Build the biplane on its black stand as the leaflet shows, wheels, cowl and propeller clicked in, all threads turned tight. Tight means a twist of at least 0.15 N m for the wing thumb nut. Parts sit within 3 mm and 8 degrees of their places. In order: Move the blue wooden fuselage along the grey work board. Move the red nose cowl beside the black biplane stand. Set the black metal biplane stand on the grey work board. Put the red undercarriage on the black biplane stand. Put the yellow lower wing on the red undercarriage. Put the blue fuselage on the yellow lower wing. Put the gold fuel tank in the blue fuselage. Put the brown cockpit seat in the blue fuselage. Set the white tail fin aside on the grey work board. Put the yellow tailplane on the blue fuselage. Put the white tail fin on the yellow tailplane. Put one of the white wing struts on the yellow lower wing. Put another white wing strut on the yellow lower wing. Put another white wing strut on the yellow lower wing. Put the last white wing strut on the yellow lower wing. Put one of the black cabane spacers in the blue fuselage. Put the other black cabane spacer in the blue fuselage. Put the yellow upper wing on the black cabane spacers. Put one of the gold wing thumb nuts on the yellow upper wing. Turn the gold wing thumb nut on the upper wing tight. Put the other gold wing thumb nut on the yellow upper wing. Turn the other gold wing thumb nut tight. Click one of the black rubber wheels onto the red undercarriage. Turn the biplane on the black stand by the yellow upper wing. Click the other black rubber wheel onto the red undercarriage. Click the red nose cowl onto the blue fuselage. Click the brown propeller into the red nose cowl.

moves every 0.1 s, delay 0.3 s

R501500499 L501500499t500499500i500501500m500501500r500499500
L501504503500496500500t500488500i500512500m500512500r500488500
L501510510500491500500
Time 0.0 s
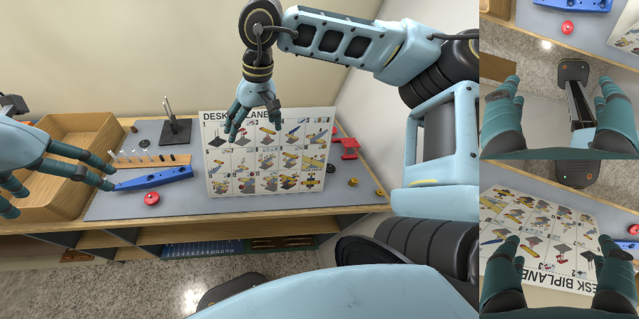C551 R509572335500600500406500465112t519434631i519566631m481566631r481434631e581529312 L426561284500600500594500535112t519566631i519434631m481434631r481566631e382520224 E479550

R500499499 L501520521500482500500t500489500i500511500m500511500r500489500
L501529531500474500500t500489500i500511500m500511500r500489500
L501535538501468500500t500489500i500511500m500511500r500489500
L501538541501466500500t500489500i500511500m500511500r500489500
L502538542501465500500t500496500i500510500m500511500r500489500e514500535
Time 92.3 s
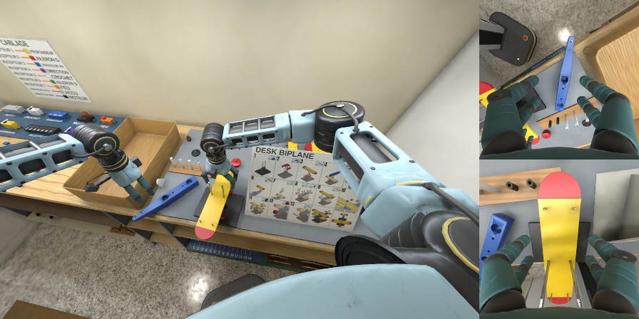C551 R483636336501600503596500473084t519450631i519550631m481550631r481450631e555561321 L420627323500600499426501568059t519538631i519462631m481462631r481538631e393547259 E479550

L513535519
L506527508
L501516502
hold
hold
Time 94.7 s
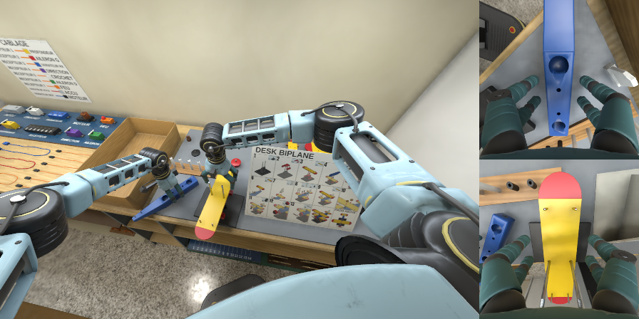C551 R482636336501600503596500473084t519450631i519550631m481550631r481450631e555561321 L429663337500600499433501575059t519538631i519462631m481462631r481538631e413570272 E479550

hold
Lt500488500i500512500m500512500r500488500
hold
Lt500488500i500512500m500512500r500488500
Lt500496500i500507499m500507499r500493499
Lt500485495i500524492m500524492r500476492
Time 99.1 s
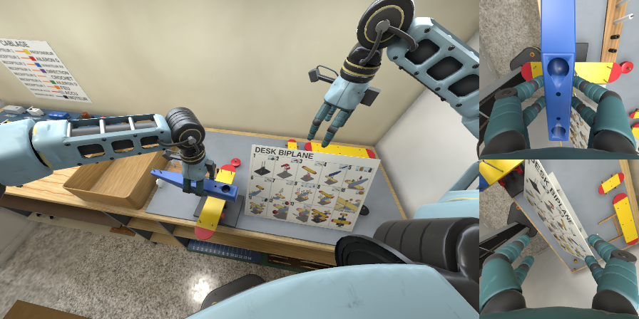C551 R557571333500600500567500574084t519450631i519550631m481550631r481450631e612546288 L471612316500600500527500596033t519523630i519474631m481475631r481524630e411539273 E479550

R498499498
L498499498
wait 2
Lt500473488
hold
R499499498
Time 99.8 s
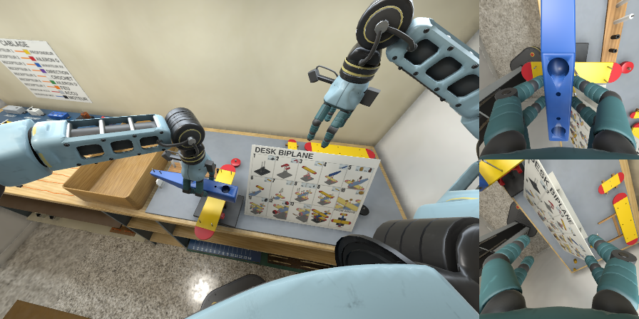C551 R557571333500600500567500574084t519450631i519550631m481550631r481450631e612546288 L471612316500600500527500596033t519523630i519474631m481475631r481524630e411539273 E479550

L500500503
L502501509
L504503516
L506505522499501500500
L506506521
L504507515
L502506507
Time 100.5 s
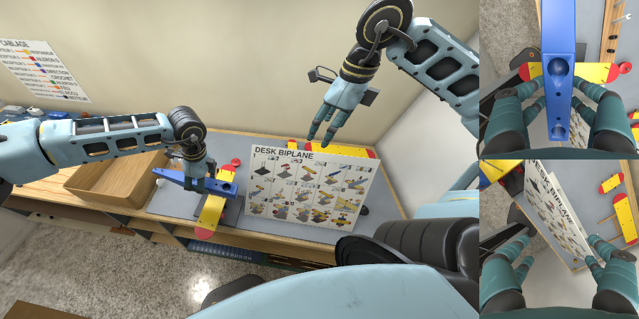C551 R557571333500600500567500574084t519450631i519550631m481550631r481450631e612546288 L472613320500600500527501596033t519524630i519474631m481475631r481524630e415541275 E479550

L500503502
hold
hold
hold
hold
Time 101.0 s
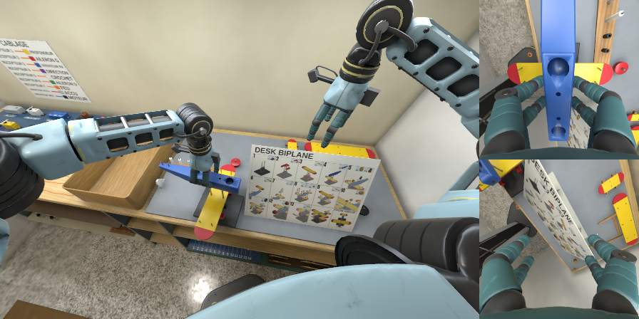C551 R556571333500600500567500574084t519450631i519550631m481550631r481450631e611546288 L474615326499600498528502596033t519524630i519475631m481475631r481524630e418543276 E479550

hold
L500500498500499499500
L500502498
L499504498
L499505499
L499505499
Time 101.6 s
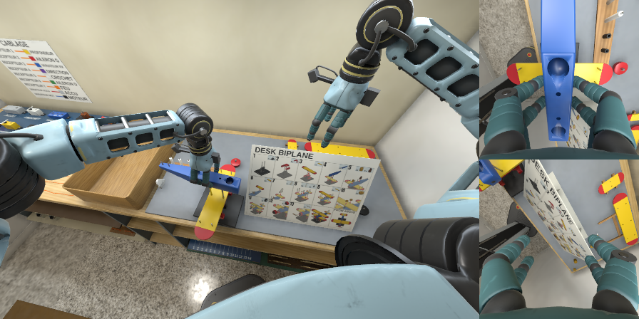C551 R556571333500600500567500574084t519450631i519550631m481550631r481450631e612546288 L474616326500600499528501596033t519524630i519475631m481475631r481524630e418544276 E479550

L500504499i500544473r500459477
hold
hold
hold
L499505498
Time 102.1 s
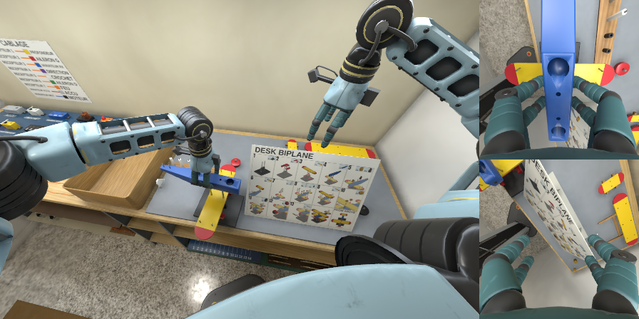C551 R556571333500600500567500574084t519450631i519550631m481550631r481450631e612546288 L474618326500600498527501596033t519524630i519475631m481475631r481524630e418545277 E479550

L499511498
L499520498
L499527499
L499531499501500500500
L499532499
